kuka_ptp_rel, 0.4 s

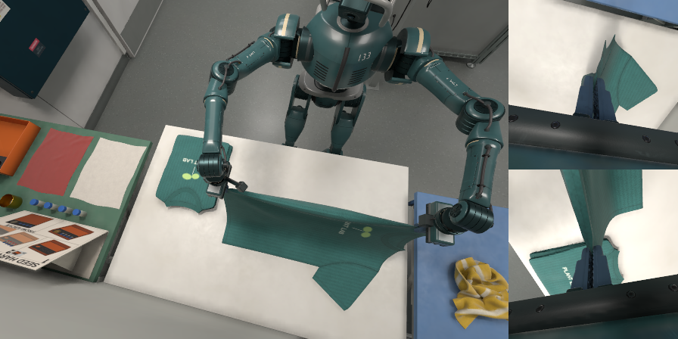R joints 108 29 -112 46 -70 91 -76, 616 -311 1078, 1 0 -100, 100 0 1, 4. L joints 107 31 -110 47 108 -92 -77, 610 321 1078, 0 -1 -100, 100 0 0, 4. Torso joints 416. Base. Camera 814 -108 1886, -33 -14 -93, -23 97 -6

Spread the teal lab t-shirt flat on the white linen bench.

R: PTP_REL {A1 -2.19, A2 -4.85, A3 0.47, A4 -10.28, A5 0.22, A6 1.44, A7 -4.84}
R: GRIP(2.7)
L: PTP_REL {A1 -1.88, A2 -4.49, A3 0.66, A4 -9.17, A5 -0.10, A6 -1.17, A7 -4.22}
L: GRIP(2.2)
SET_base({forward -17.4, left 0.0, turn_left 0.00})
